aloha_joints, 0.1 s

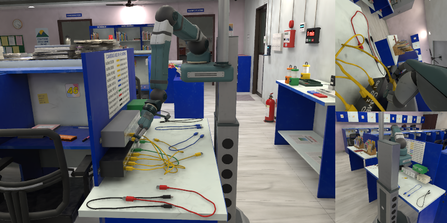R joints -63 62 110 -46 -39, 325 507 147, 50 16 -85, -6 99 15, 2, tips 19 37 105, 19 61 108, 6 46 62. Torso joints 851. Base. Camera 75 1576 546, 10 -96 -24, -99 -10 -3
[-1.105, 1.085, 1.917, -0.805, -0.673, 0.02, 0.019, 0.037, 0.105, 0.019, 0.061, 0.108, 0.006, 0.046, 0.062, 0.851, 0.000, 0.000, 0.000]

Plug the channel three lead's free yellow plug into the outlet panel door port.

[-1.092, 1.089, 1.914, -0.803, -0.664, 0.00, 0.020, 0.044, 0.101, 0.020, 0.053, 0.104, 0.006, 0.046, 0.062, 0.851, 0.000, 0.000, 0.000]
